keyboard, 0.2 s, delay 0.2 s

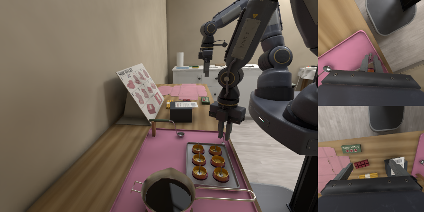R 259 145 905, 0 100 0, -20 0 -98, 110. L 231 323 522, 0 100 0, 70 0 -71, 14. Base. Camera 361, -2 35 94, 100 5 0

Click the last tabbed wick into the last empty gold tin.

L> x14
